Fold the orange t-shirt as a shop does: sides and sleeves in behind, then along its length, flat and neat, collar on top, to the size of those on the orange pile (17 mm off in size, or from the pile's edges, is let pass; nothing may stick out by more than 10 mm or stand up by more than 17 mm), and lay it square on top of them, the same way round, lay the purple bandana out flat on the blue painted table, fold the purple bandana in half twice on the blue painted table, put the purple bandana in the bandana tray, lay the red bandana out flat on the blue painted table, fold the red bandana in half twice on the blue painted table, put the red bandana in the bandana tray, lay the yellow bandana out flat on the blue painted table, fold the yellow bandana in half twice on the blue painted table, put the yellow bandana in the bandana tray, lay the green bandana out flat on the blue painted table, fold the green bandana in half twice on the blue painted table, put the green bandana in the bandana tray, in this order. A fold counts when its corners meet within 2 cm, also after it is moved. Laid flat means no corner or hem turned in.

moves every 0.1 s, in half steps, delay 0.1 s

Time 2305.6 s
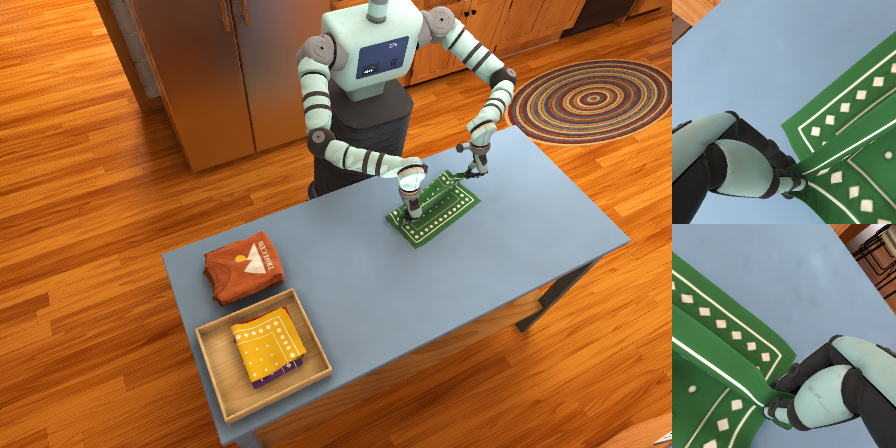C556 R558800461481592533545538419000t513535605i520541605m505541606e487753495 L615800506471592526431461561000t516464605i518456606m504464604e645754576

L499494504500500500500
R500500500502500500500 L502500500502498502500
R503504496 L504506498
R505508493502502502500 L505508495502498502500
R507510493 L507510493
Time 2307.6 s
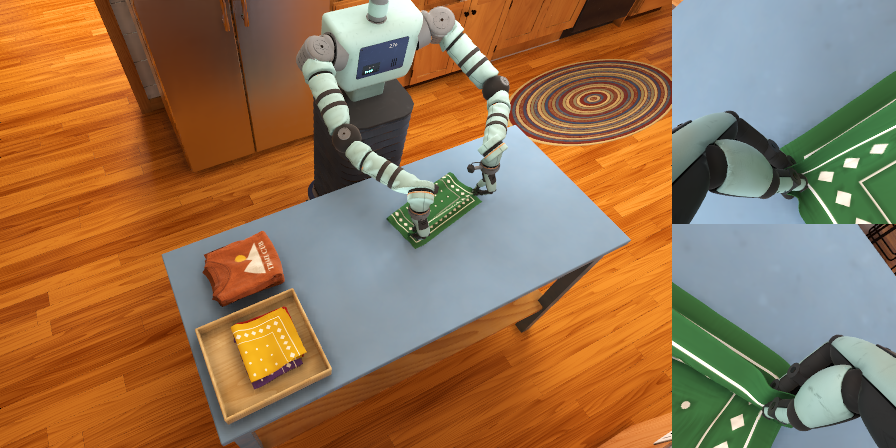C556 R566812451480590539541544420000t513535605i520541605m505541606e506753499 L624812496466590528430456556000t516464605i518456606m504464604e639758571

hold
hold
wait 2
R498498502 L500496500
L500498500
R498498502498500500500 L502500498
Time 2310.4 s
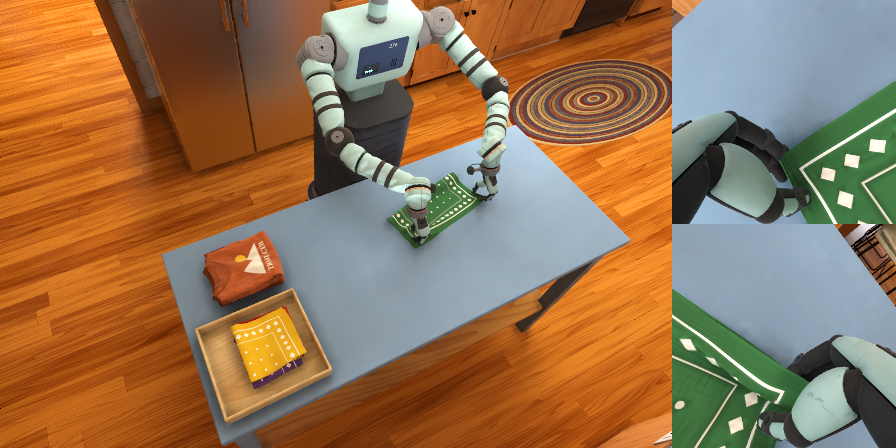C556 R566813451485594530543533416016t513525604i518553605m504554605e501755498 L626813494470592524429461559016t513475604i518446605m504447605e638759571

R496496499494500497500 L504496501497500494500
R495496495492500497500 L506496501495500495500
R495496493494500497500 L508496501496500497500
R495496493493500495500 L508496501496500497500
R495496493493500495500t500498500i500502500m500502500 L510496501495500495500t500502500i500498500m500498500
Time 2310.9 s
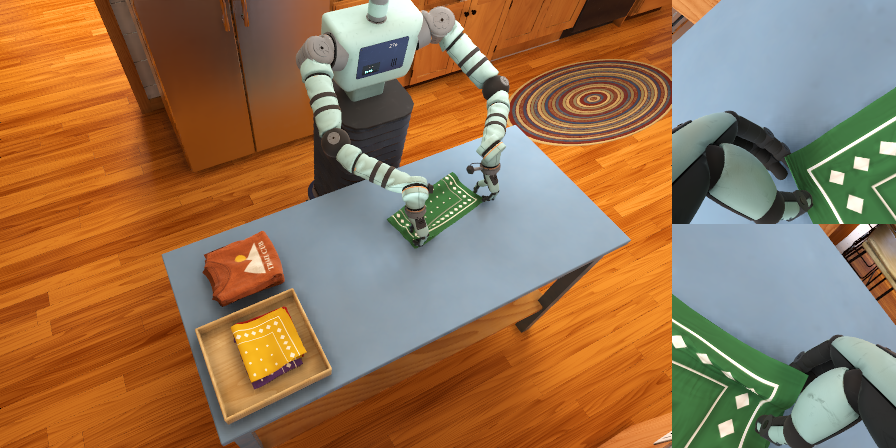C556 R565813449488596524544527414022t512522604i518557605m504557605e498756498 L628813494474594521427466560022t513478604i518443605m503444605e639759572

R495496493494500497500 L510496501497500494500
R495496491494500497500 L510496501497500494500m500498500
R495496489494500497500 L512496501495500495500
R497496488494500497500 L512496501496500497500
R497494490494500497500 L510494501498500496500
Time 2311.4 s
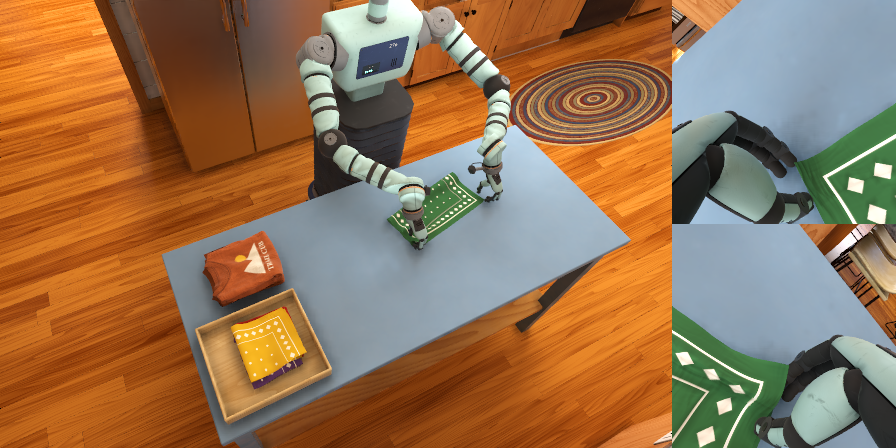C556 R564813445491598518545520413026t512520604i518558605m504559605e495757498 L631813493479596518426472561025t512479604i518441605m503442605e640759573

R497494492494500497500 L510494501498500496500
R495496495 L508494499498500496500
R496494497498500498500 L504494500498500498500
R498490500 L500490502
R498486502 L500486504
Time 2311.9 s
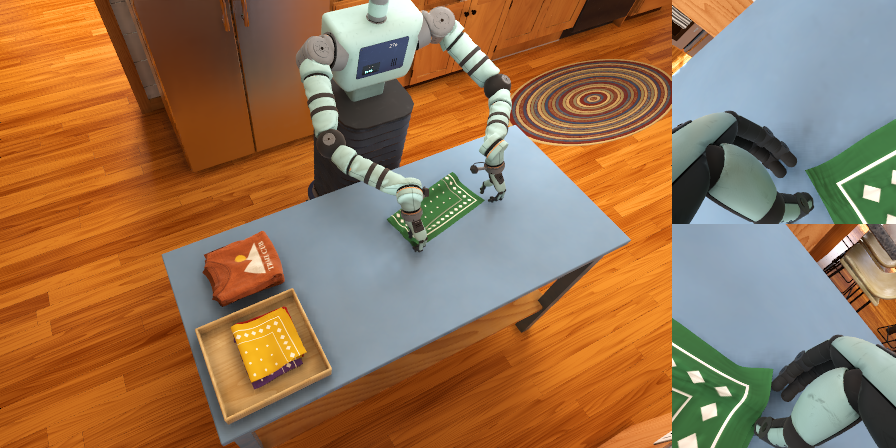C556 R564813443493599514545516412026t512520604i518558605m504559605e494757497 L633813493481597516425475562025t512479604i518441605m503442605e641759574

R498478502 L498480502
R499474504 L496474502
R497470506 L497468504
R497468506 L497468506
R497478504 L497480504
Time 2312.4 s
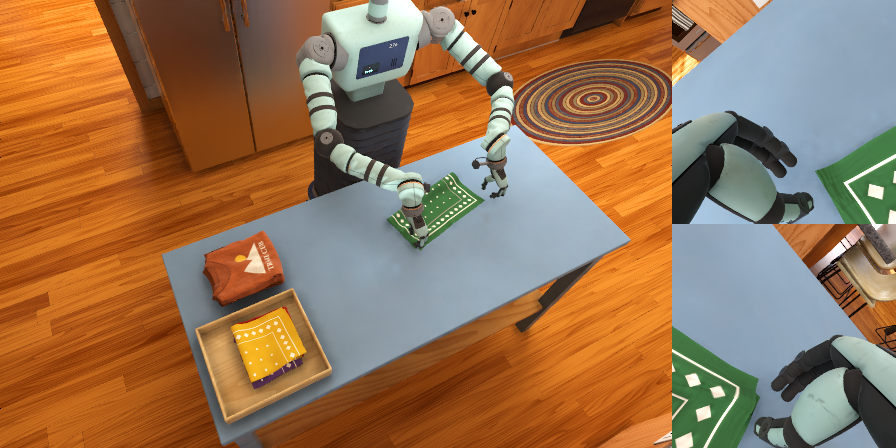C556 R564807443493599514545516412026t512520604i518558605m504559605e492755496 L633807493481597516425475562025t512479604i518441605m503442605e642757574

L498492502
hold
hold
hold
R497496504498500498500t500497500i500503500m500503500
R493494505496498499500t500496500i500504500m500504500
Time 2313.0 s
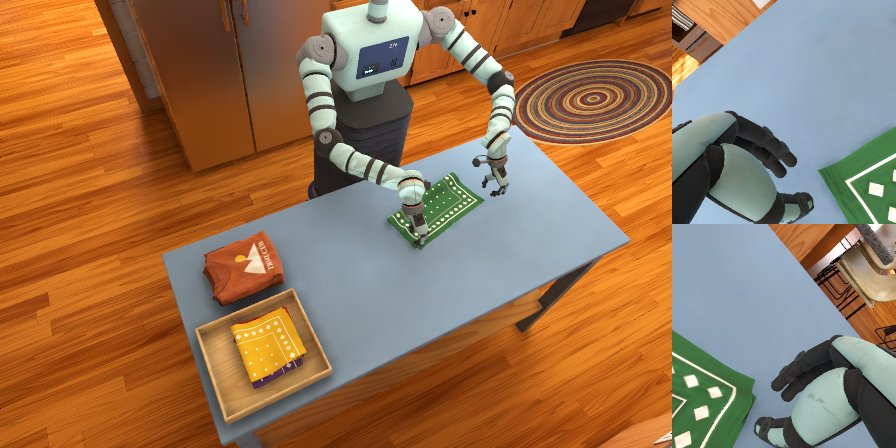C556 R564805443493599514545516412026t512520604i518559605m504559605e492755496 L633805493481597516425475562025t512479604i518441605m503442605e643756574

R487494508494498497500
R481492510491496495500
R477490511489496493500
R475490513487496492500
R474490515487494492500
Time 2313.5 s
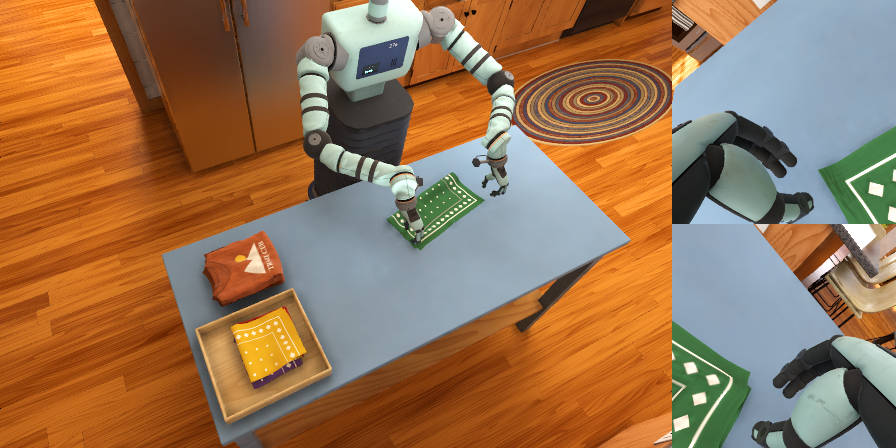C556 R560804445497600506548506413033t512516604i518562605m504563605e483757496 L633805493481597516425475562025t512479604i518441605m503442605e643756574

R472488516487494492500e450504502
R470488516485494492500e450502504
R472490516485494492500
R474490515487496492500
R475492513487496492500
